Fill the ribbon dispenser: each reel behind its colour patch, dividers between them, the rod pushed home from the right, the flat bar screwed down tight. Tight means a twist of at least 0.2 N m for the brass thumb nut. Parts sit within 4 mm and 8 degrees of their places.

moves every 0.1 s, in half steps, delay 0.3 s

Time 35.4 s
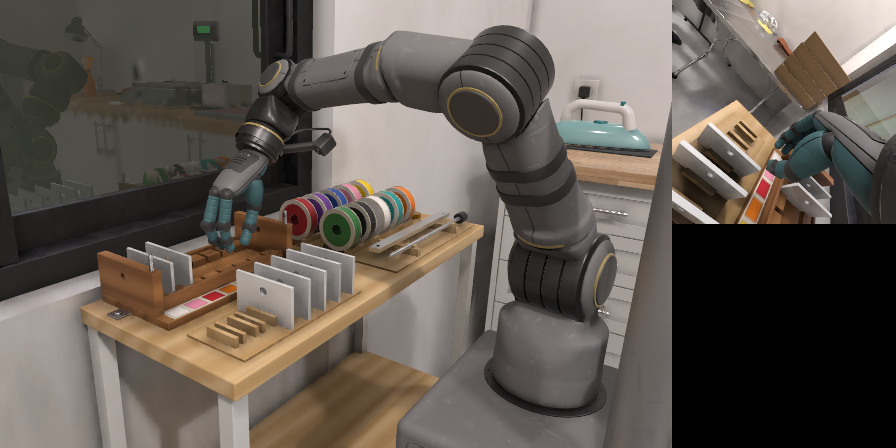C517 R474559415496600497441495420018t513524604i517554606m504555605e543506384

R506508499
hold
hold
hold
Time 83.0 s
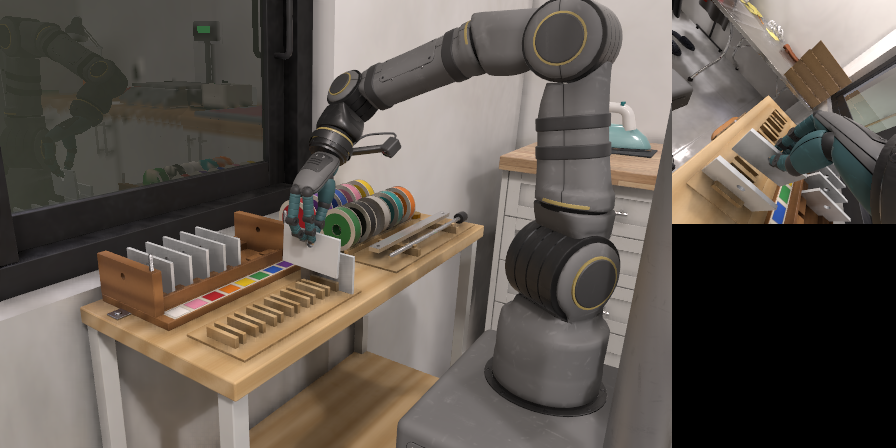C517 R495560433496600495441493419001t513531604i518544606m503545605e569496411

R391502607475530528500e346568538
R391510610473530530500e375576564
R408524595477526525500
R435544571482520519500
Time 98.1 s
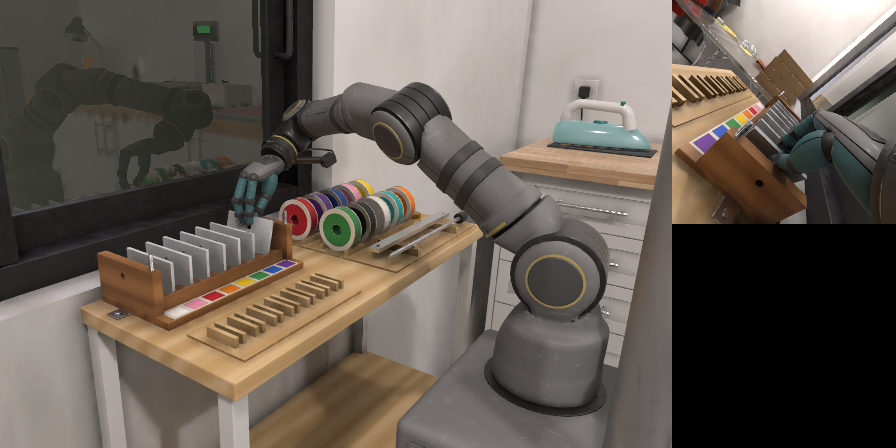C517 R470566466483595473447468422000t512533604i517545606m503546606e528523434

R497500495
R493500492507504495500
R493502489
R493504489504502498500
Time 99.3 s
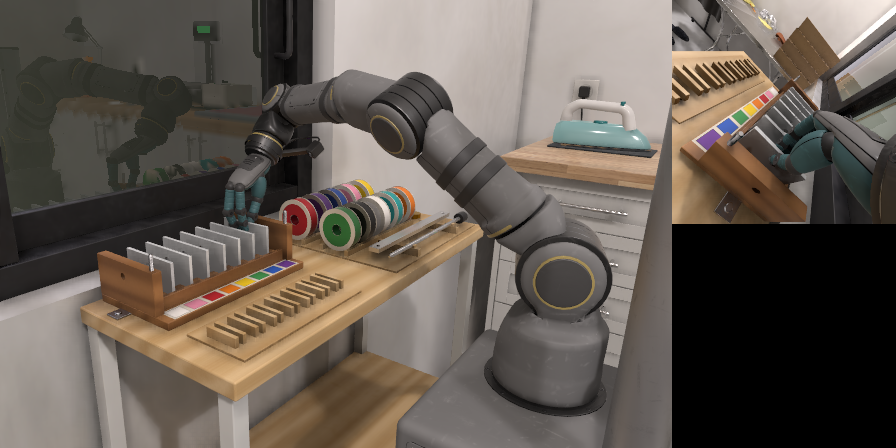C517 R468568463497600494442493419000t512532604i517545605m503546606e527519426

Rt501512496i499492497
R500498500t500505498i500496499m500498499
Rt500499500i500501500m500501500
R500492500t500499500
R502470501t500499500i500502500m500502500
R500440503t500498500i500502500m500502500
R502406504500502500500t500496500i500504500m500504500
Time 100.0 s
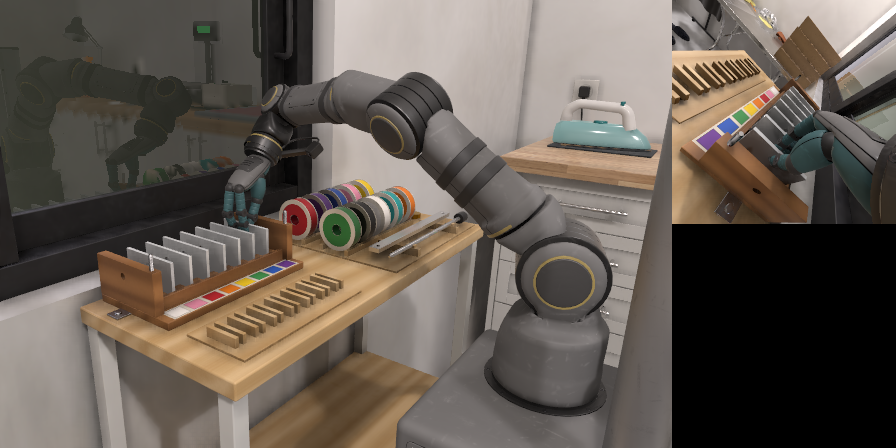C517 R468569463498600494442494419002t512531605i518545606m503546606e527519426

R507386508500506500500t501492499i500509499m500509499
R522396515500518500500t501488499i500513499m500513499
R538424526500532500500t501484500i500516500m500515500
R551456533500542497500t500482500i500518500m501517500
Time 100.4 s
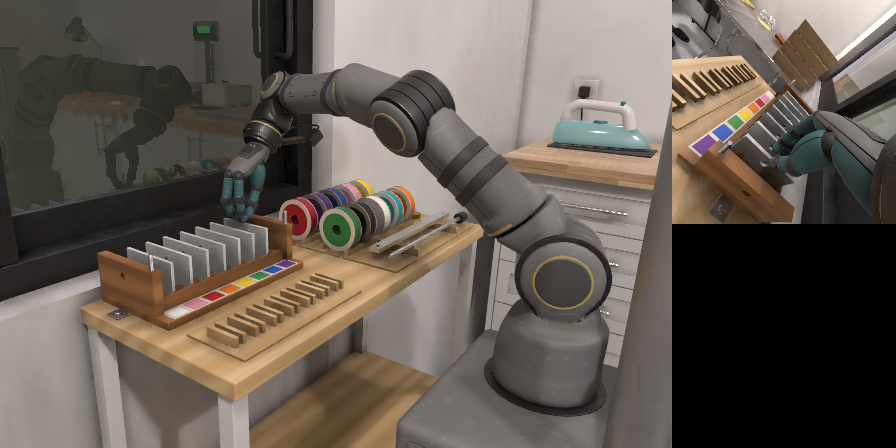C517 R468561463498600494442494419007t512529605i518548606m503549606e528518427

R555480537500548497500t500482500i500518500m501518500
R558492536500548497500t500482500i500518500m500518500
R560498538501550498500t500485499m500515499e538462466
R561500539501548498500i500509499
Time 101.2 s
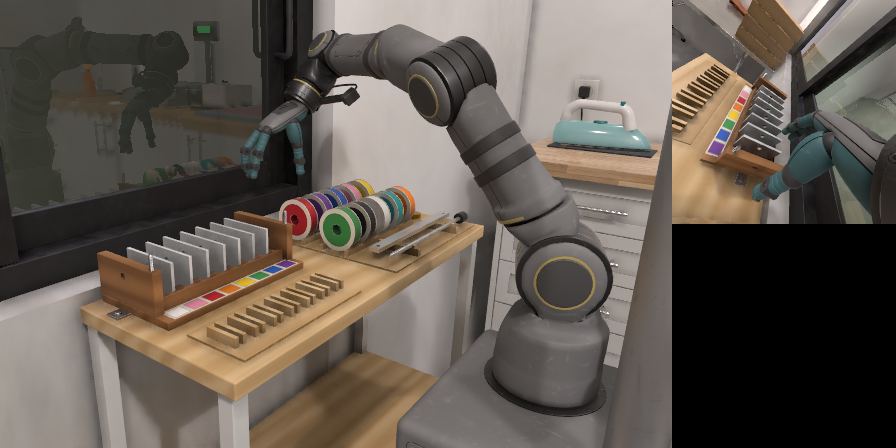C517 R481547472497600496415495448079t512494604i518584605m503585605e539508422

R560498538501550496500
R560498538503548497500
R557500538503548497500
R557500538501548498500e536482480
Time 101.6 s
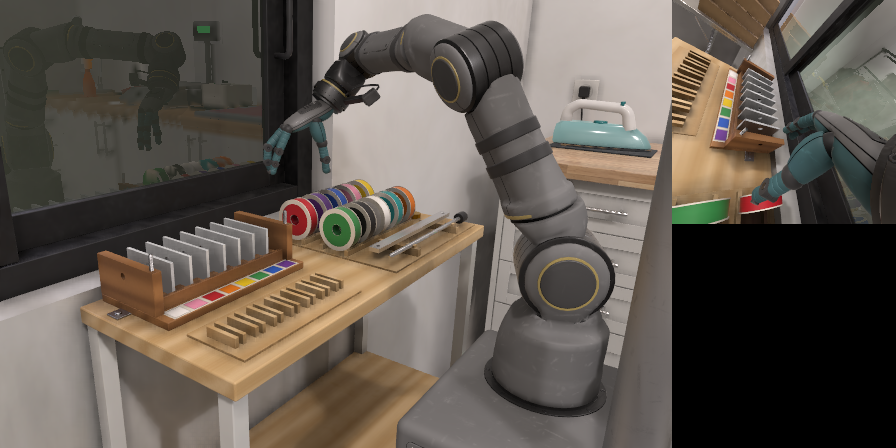C517 R490547478497600496404496472081t512492604i518587605m503587605e545503418

R557500538501550498500
R558500539501550498500
R558500539500550497500
R558500539500548497500
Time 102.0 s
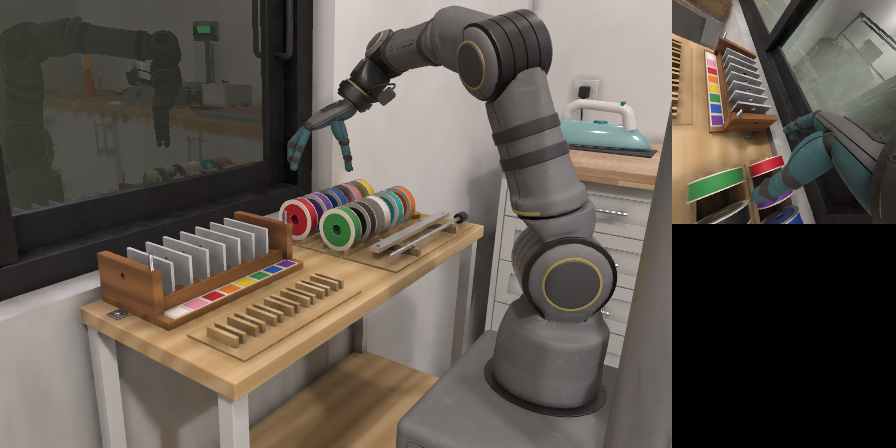C517 R499547484498600498400498498081t512492604i518587605m503587605e552500415

R558498539501548496500
R557498538503548497500
R557504538503548497500
R551524536501546498500
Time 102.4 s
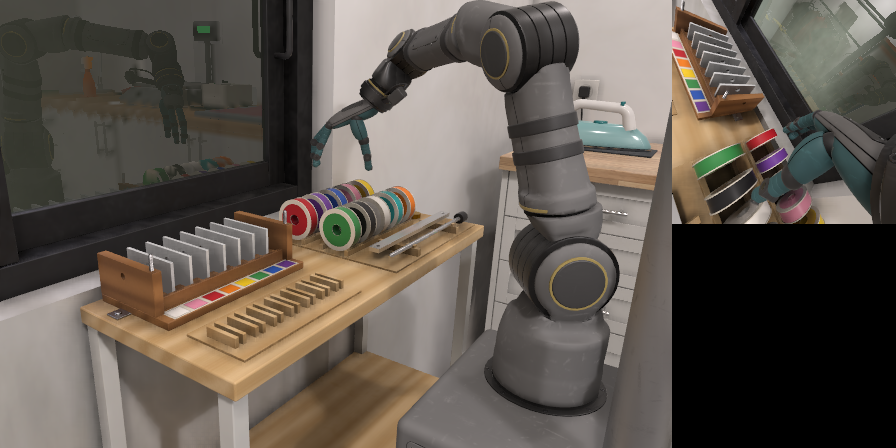C517 R508547490498600499403499525081t512492604i518587605m503587605e558498413

R543548532501540498500
R530564524
R517568514501514498500
R508552506
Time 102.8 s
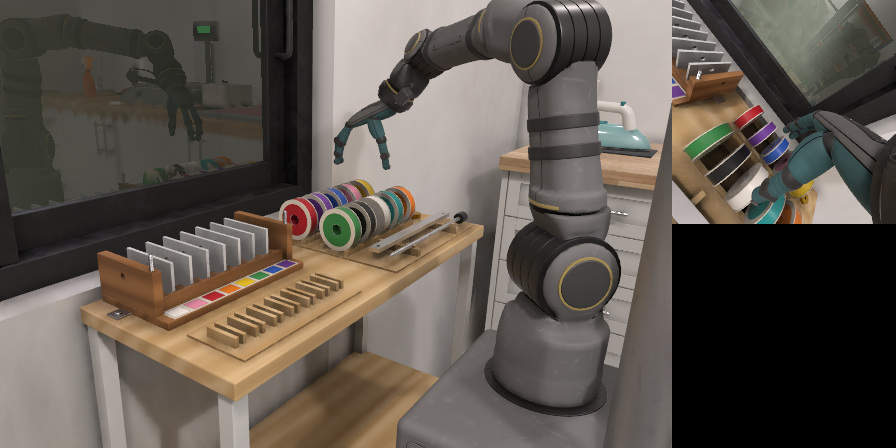C517 R517548496500600500413500549081t512492604i518587605m503587605e566496412

hold
hold
hold
hold
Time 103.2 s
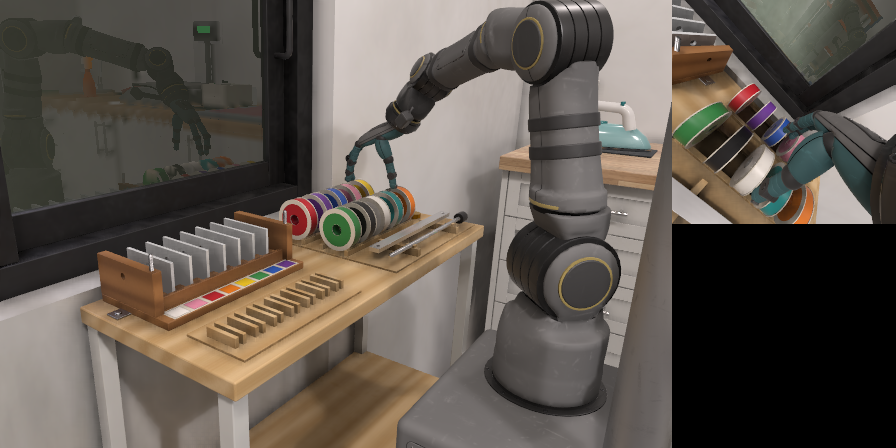C517 R521557499500600500419500558081t512492604i518587605m503587605e565496412

hold
R499526502
R499552502
R500570503500502500500
R500570503
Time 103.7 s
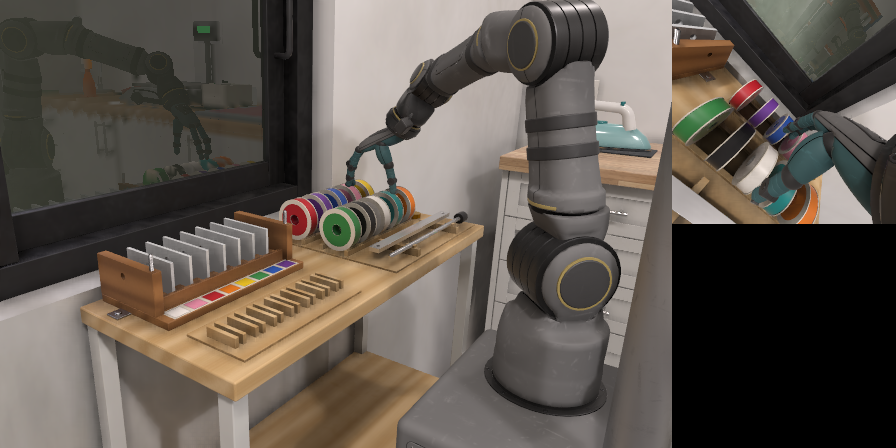C517 R521559499500600500419500559081t512492604i518587605m503587605e565496412

R502552501
hold
R500512500
hold
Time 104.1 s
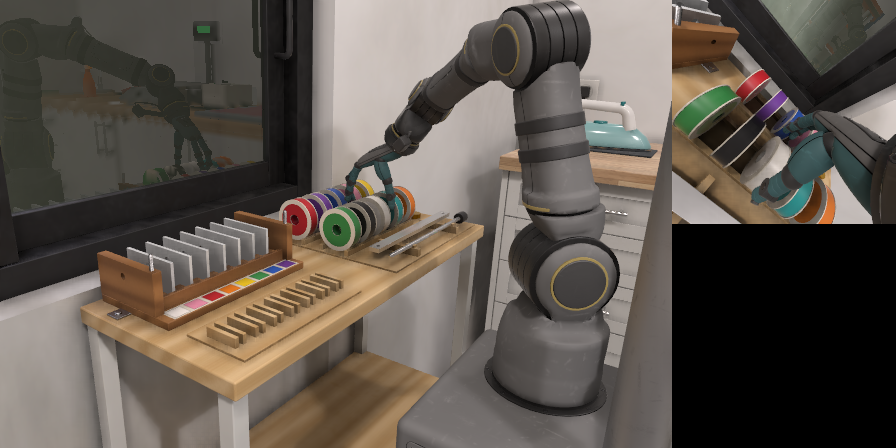C517 R521568499500600500419500559081t512492604i518587605m503587605e560497413

hold
Rt500506501i500496501m500496501
Rt500508501i500493501m500494501
Ri500494500m500495500
Rt500501500i500496500m500496500
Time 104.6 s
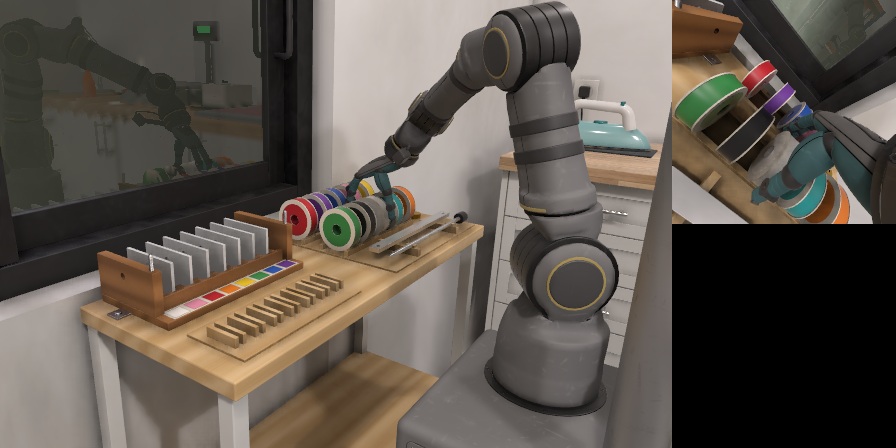C517 R521571499500600500419500559081t512492604i518587605m503587605e558498414

Rt500499500i500502500m500501500
Rt500507501i500497501m500499500
Rt500514501i500493501m500497500
Rt501518501i500489501m500495500
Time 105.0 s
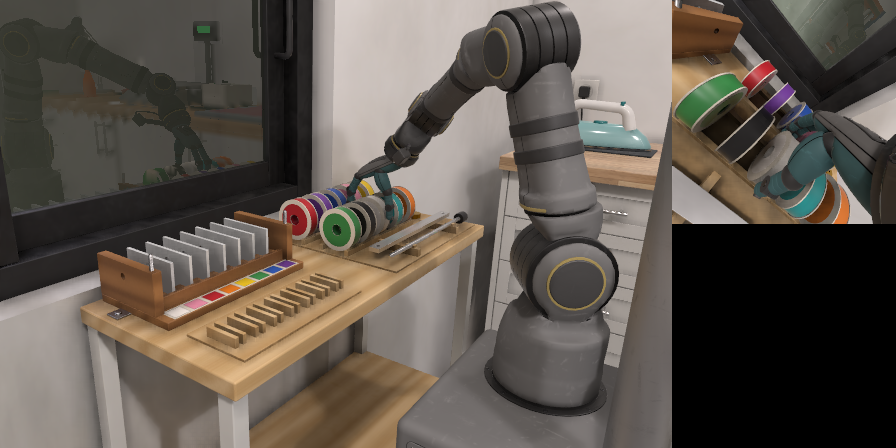C517 R521571499500600500419500559072t512497604i518581605m503582605e558498413

R499496502m500495500
R499472502m500494500
R500440500i499490501
R497402497
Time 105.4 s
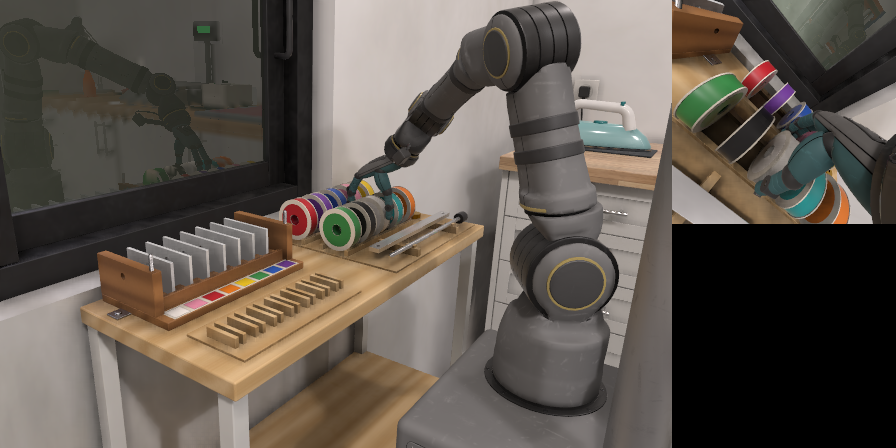C517 R521571499500600500419500559070t513499605i518581606m503582605e558498413

R492382491
R468392469503500503500e623496504
R440418444505500507500e614502502
R415448421508500509500e586506492
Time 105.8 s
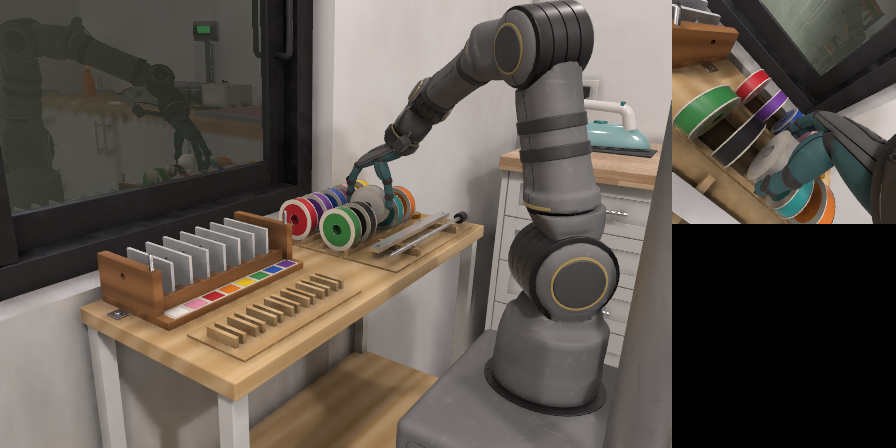C517 R521564499500600500419500559070t513499605i518581606m503581605e563497412

R397470405510500510500
R391486397510500513500
R389494393510500513500
R387498391507500513500
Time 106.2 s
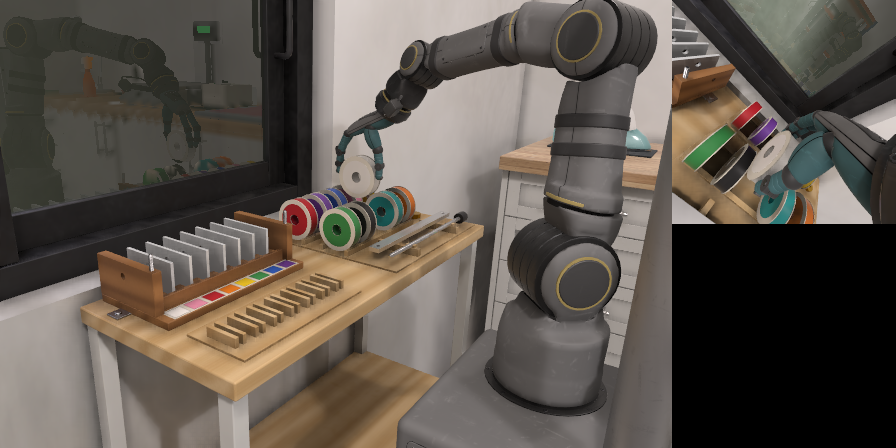C517 R513550492498600502419497559070t513499605i517581606m503581605e580496413

R387500391507500513500
R386500393507500513500
R386500393507498513500
R386500393507498513500
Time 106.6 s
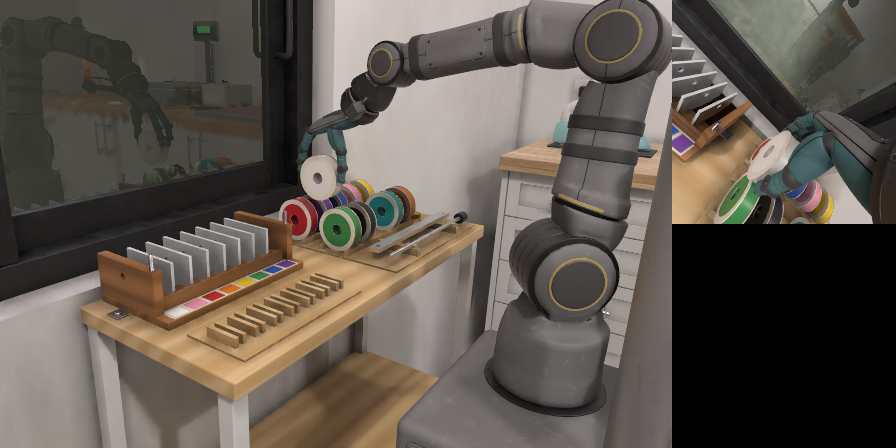C517 R496548476492599508420489559070t513499605i517581606m503581605e583496409

R387500391507498513500t499516501i500490501m500495500
R387500391507500513500
R387502391507500513500
R387502394507500513500
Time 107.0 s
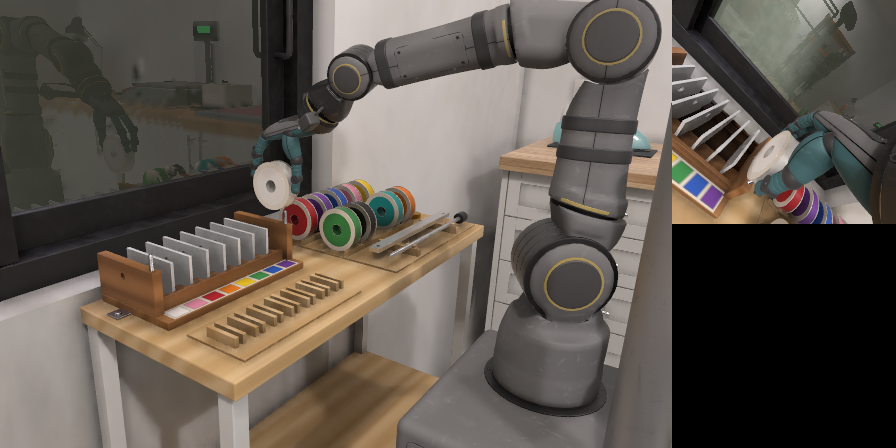C517 R478548459485598512421481558070t513499605i517581606m503581605e577496407

R387502394507500513500
R387502394507498513500
R392506398507500513500
R411518416507500511500
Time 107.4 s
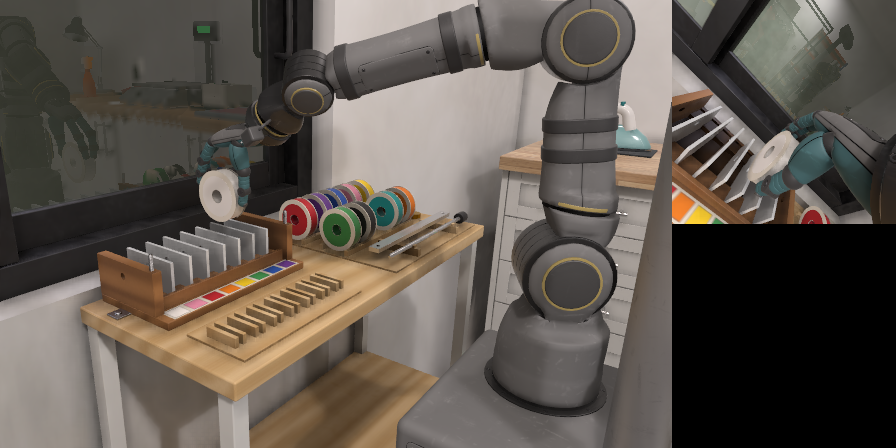C517 R461548442479596516422474557070t512499605i518581606m503581605e568496406

R435530437504500508500t502516501
R462526464
hold
R493506497
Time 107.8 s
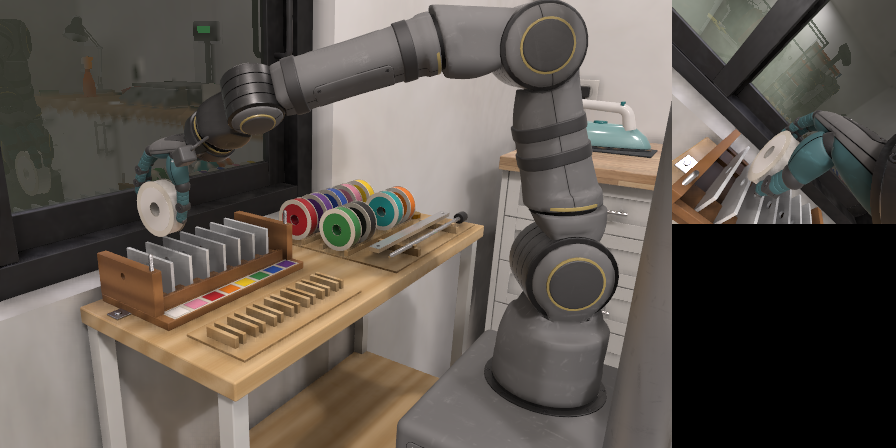C517 R444549426473594520424467555070t512499605i518581606m503581605e555498405

hold
hold
hold
hold
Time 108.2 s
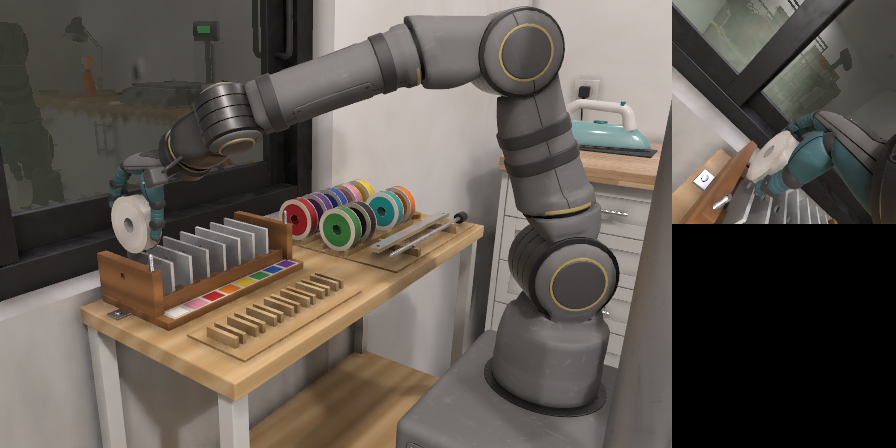C517 R439553421471594521424465555070t513499605i518581606m503581605e550500404

hold
R503498503
hold
R502498504
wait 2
R500506503
R503514503500498500500
R503524503
R502530501
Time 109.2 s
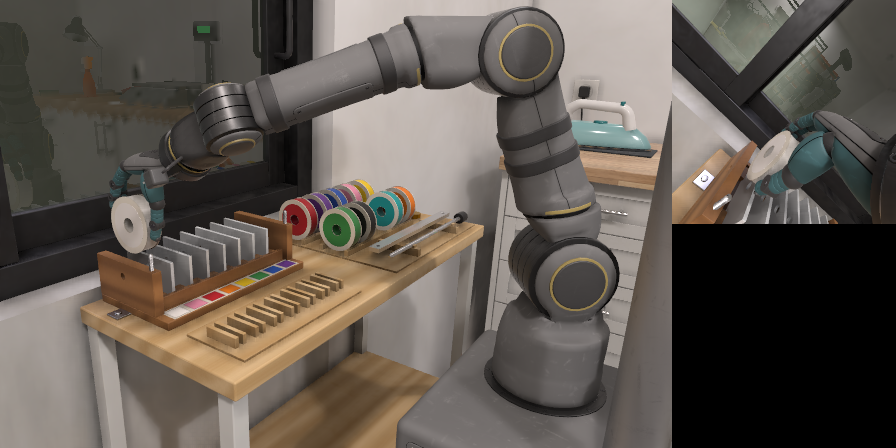C517 R439553422471593521424464555070t513499605i518581606m503581605e550499404

R502540501
R500552500
R500558503
R500560503
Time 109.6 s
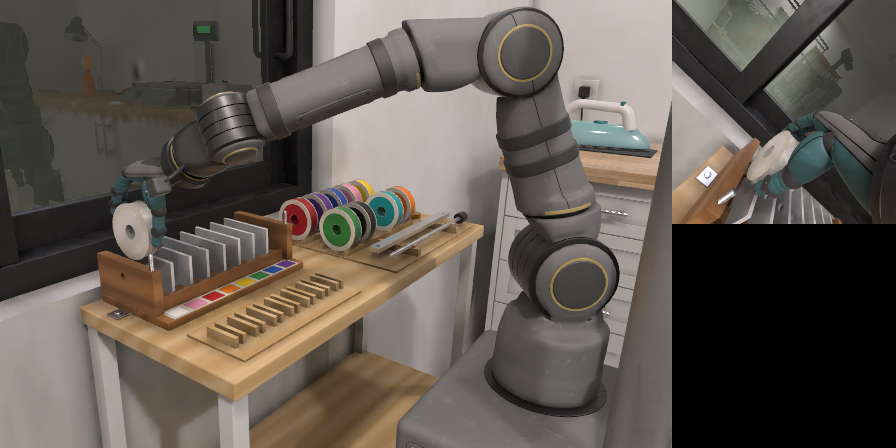C517 R439556422471593521424464554070t513499605i518581606m503581605e550500404

R500550503e483508489
R502540501t500515501
hold
hold
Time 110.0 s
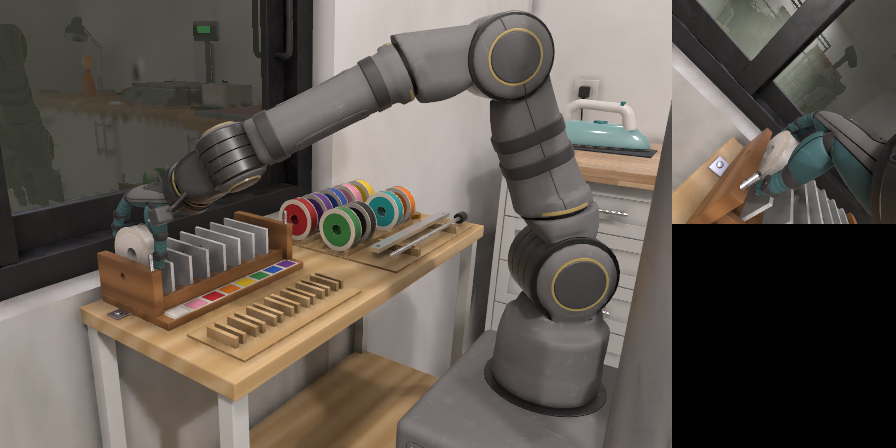C517 R439564422471593521424464554070t513499605i518581606m503581605e547501404

hold
hold
hold
Rt500508501i500495501m500497500
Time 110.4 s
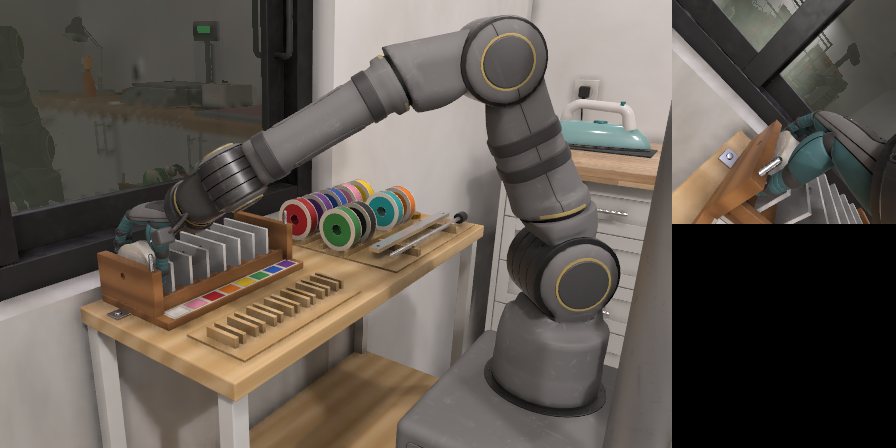C517 R439569422471593521424464554070t512499605i518580606m503581605e545501402

Rt501500500i500499500m500499500
R500496503t500499500i500501500m500501500
R502492501t500499500i500502500m500502500
R508472496t500499500i500502500m500503500
R518448494t500498500i500503500m500503500
R534424502t500497500m500503500
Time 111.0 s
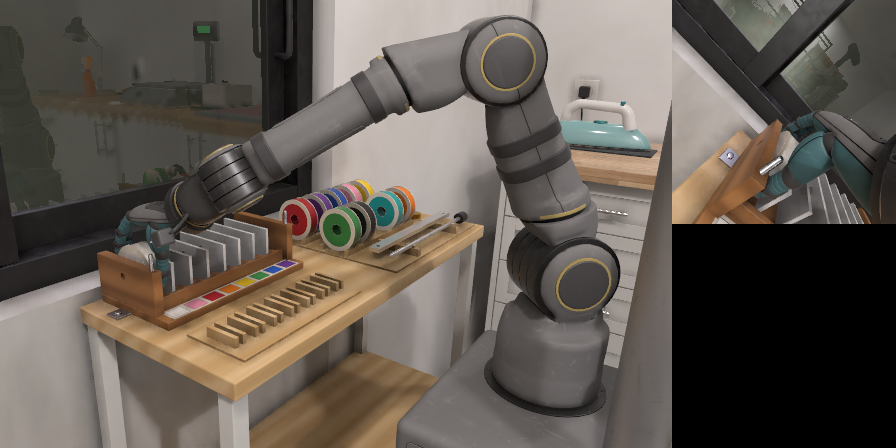C517 R439569422471593521424464554072t513497605i518581606m503582605e545501402

R553414520497500497500t500497500i500502500
R567430554497500495500
R575454589493500492500
R578480611493500489500t500499500
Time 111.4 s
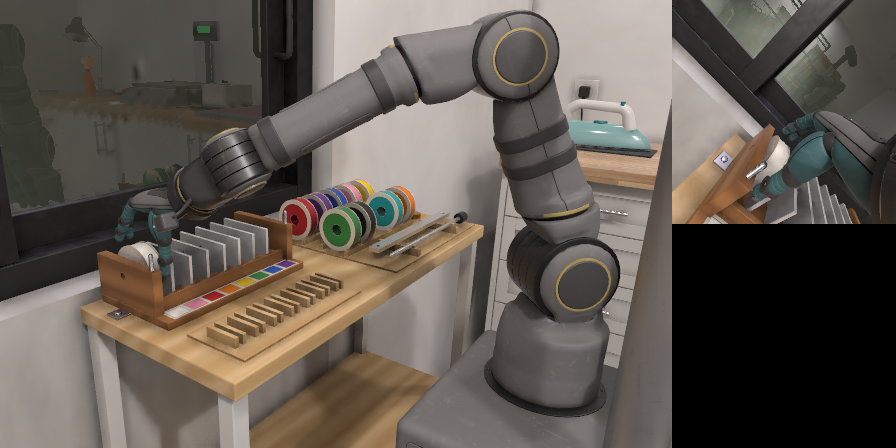C517 R441563421471593521424464554079t513494605i518585605m503585606e549500403

R579490622492500491500
R579496625492500491500
R578498627492500491500
R578498627493500489500
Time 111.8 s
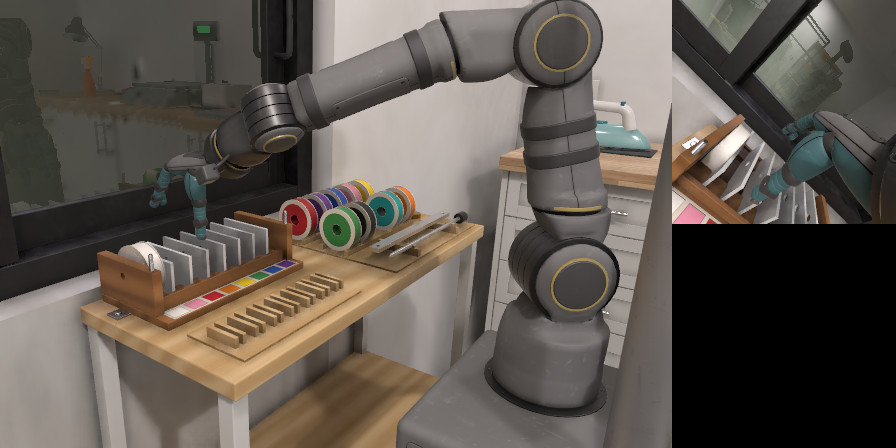C517 R453554434475595518422469555081t513492604i518585606m503586606e563496406

R578498627493500489500
R578498627493500489500
R578498627493500489500
R578498627492500491500
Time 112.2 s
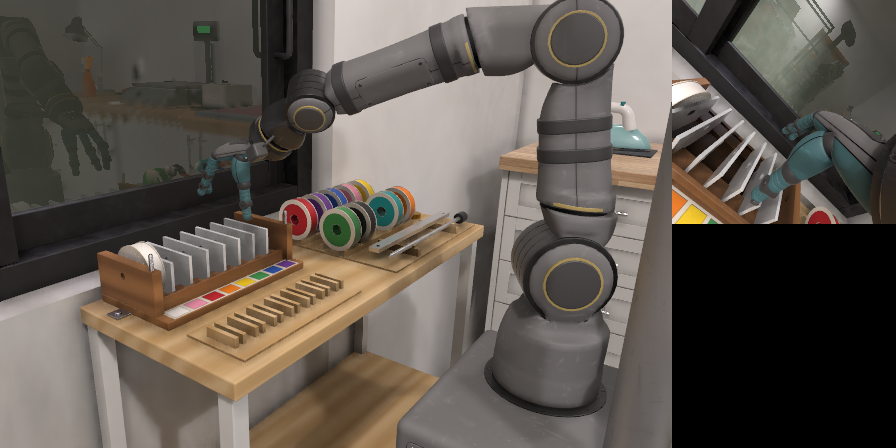C517 R464554451479597514421475556081t513492604i518585606m503586606e568496407

R578498627492500491500
R576498625492500491500
R576498625493498489500
R576498625493498489500
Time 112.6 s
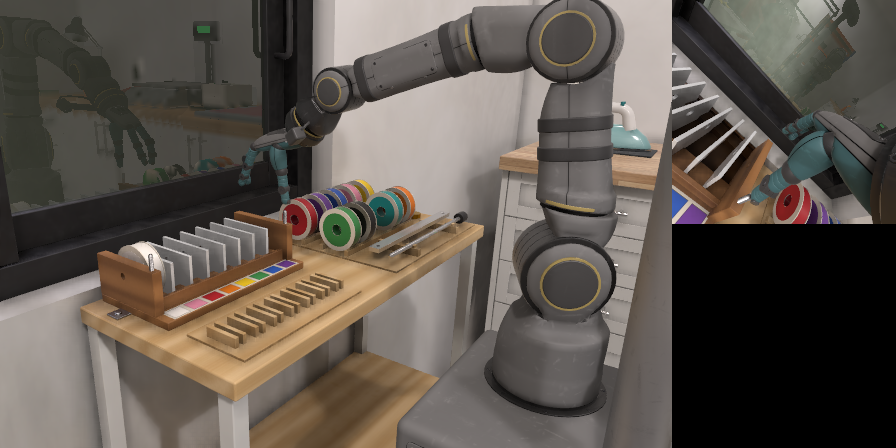C517 R476554471485598510420482558081t513492604i518585606m503586606e568496409

R578498627495498491500
R578498627495500491500
R578500627493500492500
R576502625492500491500
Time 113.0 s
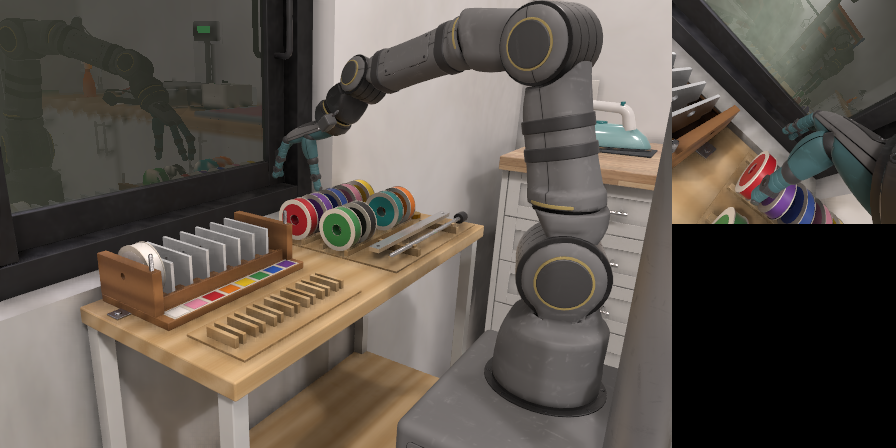C517 R489554490491599505419489558081t513492604i518585606m503586606e562497413

R574508618492500491500
R559522596
R543536568497500495500
R524532537
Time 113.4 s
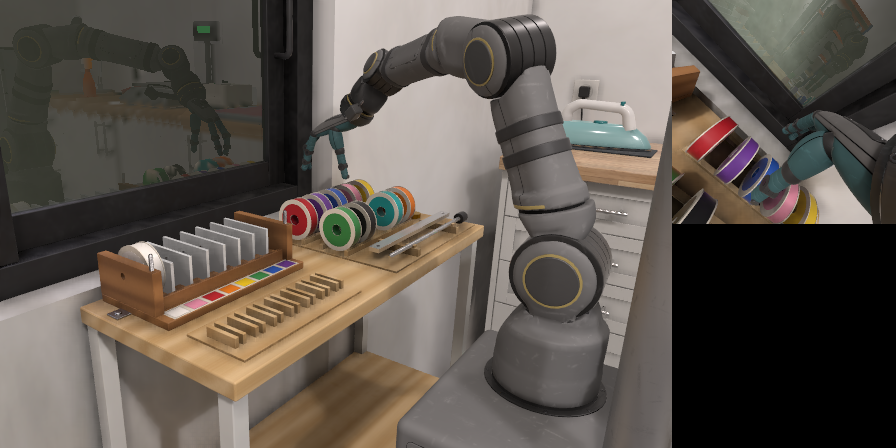C517 R501554510495600502419495558081t513492604i518585606m503586606e554501423

hold
hold
hold
hold
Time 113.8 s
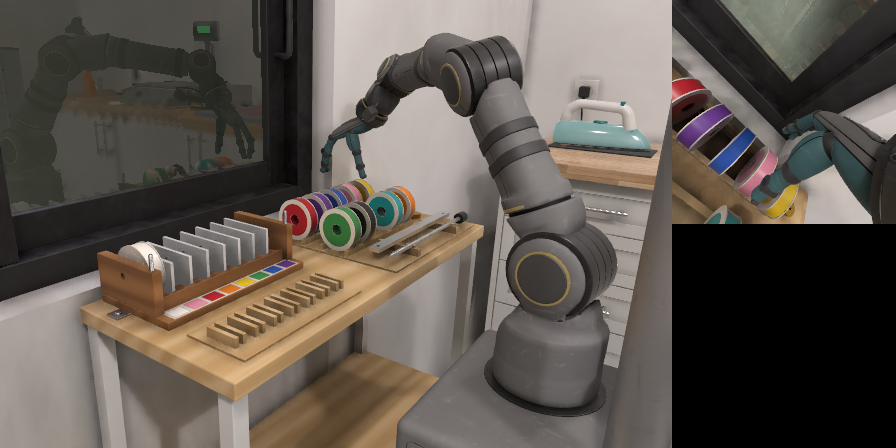C517 R509558522499600499419500558081t513492604i518585606m503586606e550507434

hold
hold
hold
R498500499
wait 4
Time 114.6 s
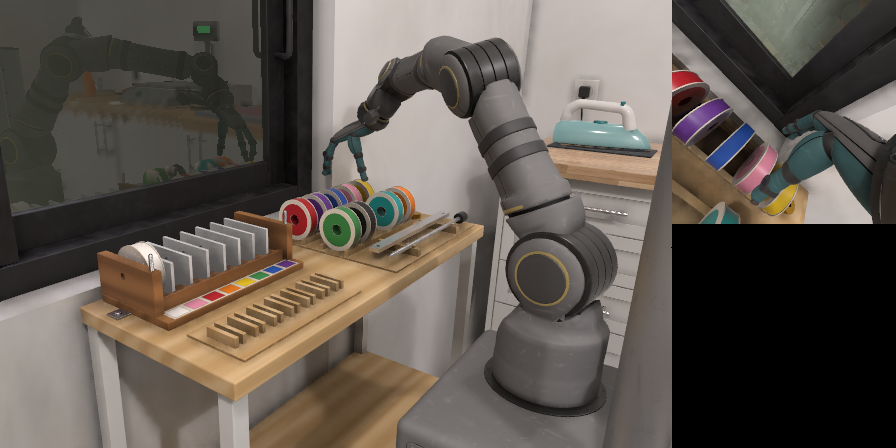C517 R509559523499600499419500559081t513492604i518585606m503586606e550507434

R500524500501500498500e491500495
R501550498504502498500e488502496
R501568498e487504497
R500570500503502497500e492504501
R502550501e495504503
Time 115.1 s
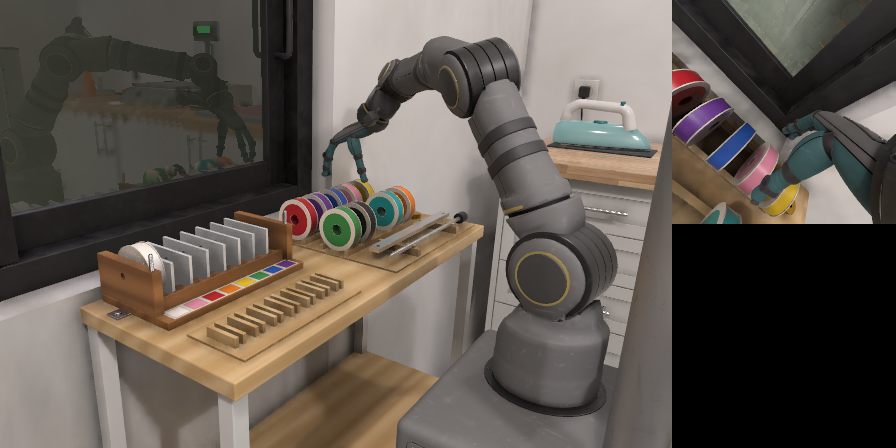C517 R509560523499600499419500559081t513492604i518585606m503586606e550507434

R502530501
R500512500
hold
hold
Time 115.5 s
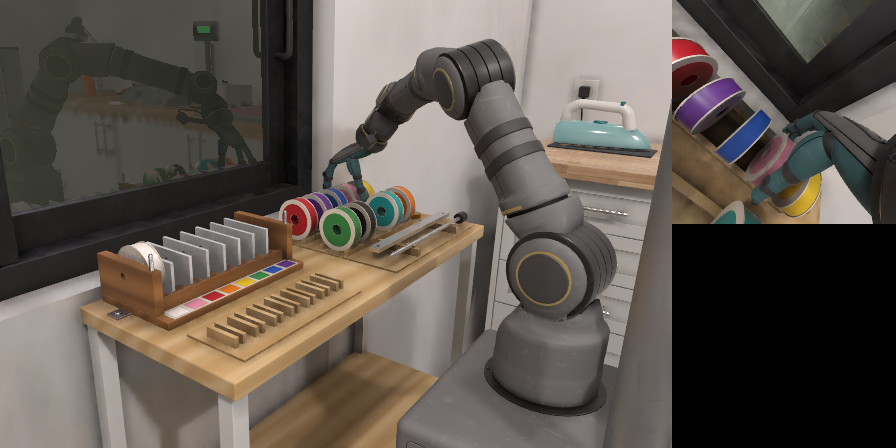C517 R509570523501600501420500559081t513492604i518585606m503586606e548508434

hold
Rt500502501i500499500m500498500
Rt500504501i500497500m500496500
Rt500505501i500498500m500496500
Rt500504500i500504499m500496500
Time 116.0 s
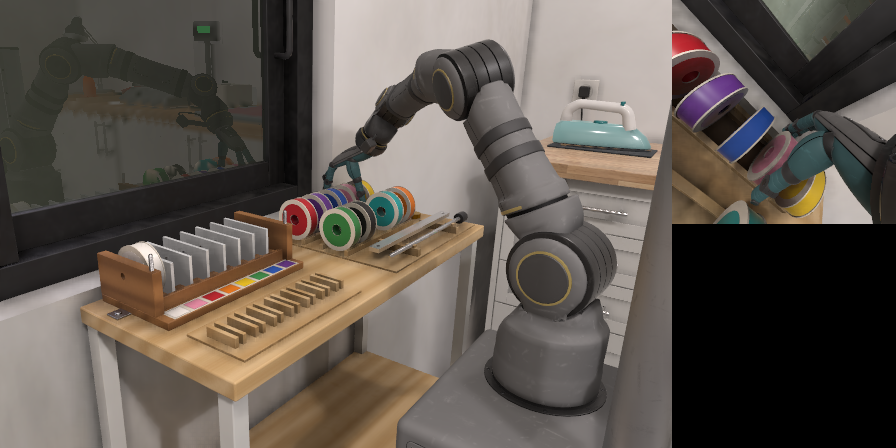C517 R509571523501600501420500559081t513492604i518585606m503586606e548508434

Rt500502500m500495500
Rt500498500
Rt500503501i500499500m500499500
Rt500510501i500494501m500497500
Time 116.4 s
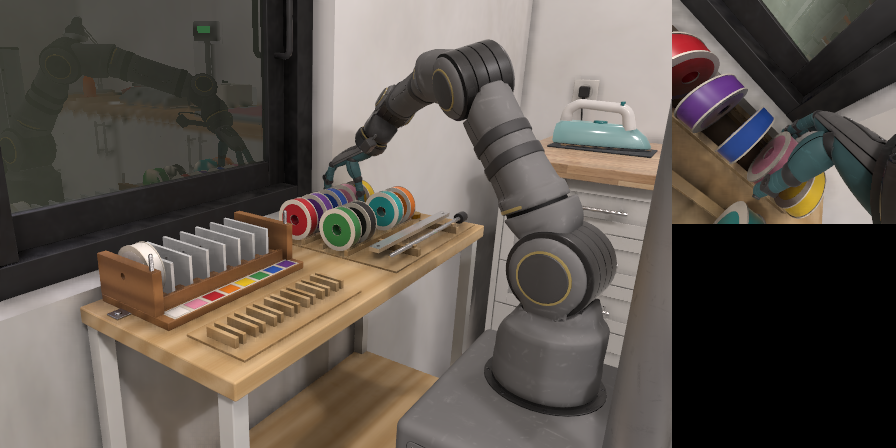C517 R509571523501600501420500559073t513497605i518584606m503582605e548508434

R500496500t500516501i500491502m500495500
R500474500
R500446500t500513501i499493502m500492500
R500408500
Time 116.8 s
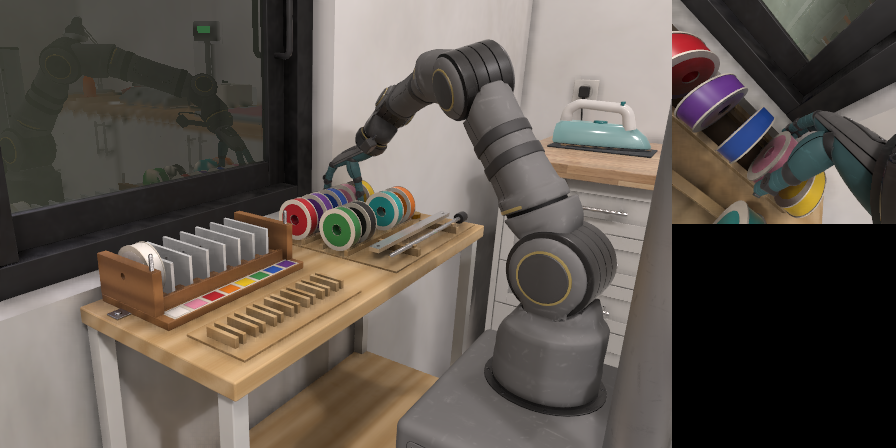C517 R509571523501600501420500559071t513499605i518582606m503582605e548508434

R495386493502500501500
R478390470503500503500i500493501
R459410439503500505500
R439444410505500509500
